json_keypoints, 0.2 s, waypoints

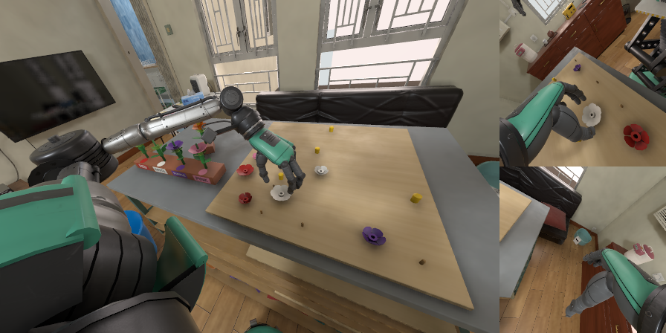R 482 -323 1134, 0 0 -100, 100 0 0, 96, tips 15 -12 123, 21 106 124, 4 106 125, -13 107 122, -28 104 102. L 398 256 909, 1 -5 -100, -13 99 -5, 58, tips 15 -10 125, 24 -83 125, 6 -84 126, -10 -40 66, -22 -39 59. Base. Head 45 30. Camera 166 64 1215, 48 61 -62, 69 -71 -16
{"right": {"points": [482.6, -322.9, 1253.8, 424.5, -322.9, 1133.9, 540.5, -322.9, 1133.8], "thumb": [14.9, -12.0, 123.1], "index": [21.1, 105.6, 124.2], "middle": [3.9, 106.3, 125.3], "ring": [-12.5, 106.7, 121.6], "little": [-28.1, 104.4, 102.2]}, "left": {"points": [396.6, 262.4, 1028.4, 393.0, 295.0, 906.5, 403.0, 217.8, 910.5], "thumb": [15.0, -10.4, 124.7], "index": [23.6, -83.1, 125.4], "middle": [6.1, -83.7, 125.6], "ring": [-10.2, -40.3, 66.0], "little": [-21.8, -39.0, 59.2]}, "base": [0.0, 0.0, 0.000], "head": [0.784, 0.518]}

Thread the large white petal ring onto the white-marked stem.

{"right": {"points": [482.2, -323.0, 1254.3, 424.1, -323.0, 1134.3, 540.1, -322.9, 1134.2]}, "left": {"points": [396.9, 257.4, 1022.0, 394.2, 290.0, 900.1, 403.7, 212.6, 904.2], "thumb": [14.3, -10.4, 124.7], "index": [23.6, -82.6, 125.5], "middle": [6.1, -84.0, 125.7], "ring": [-10.3, -40.4, 65.4], "little": [-21.5, -39.0, 59.2]}, "head": [0.776, 0.518]}
